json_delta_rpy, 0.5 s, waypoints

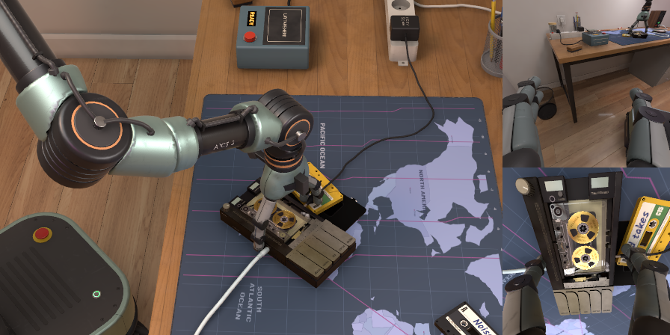R 337 -564 32, 1 0 -100, 100 8 1, 114, tips 0 -66 147, 12 60 149, -12 70 147. L 501 355 79, 33 -90 -28, -94 -33 -4, 126, tips 0 75 145, 12 -74 147, -12 -74 147. Camera -249 -1206 1137, 42 52 -75, 75 -66 -4

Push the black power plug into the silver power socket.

{"right": {"position": {"x": 1.2, "y": 1.7, "z": -2.9}, "rotation": {"roll": 0.4, "pitch": 0.6, "yaw": 1.1}, "grip": 1.00, "thumb": {"thumb_x": 0.0, "thumb_y": -7.8, "thumb_z": -2.6}, "index": {"index_x": 0.0, "index_y": 13.2, "index_z": -4.7}, "middle": {"middle_x": 0.0, "middle_y": 2.1, "middle_z": -2.4}}, "left": {"position": {"x": 1.6, "y": -0.2, "z": -0.6}}}
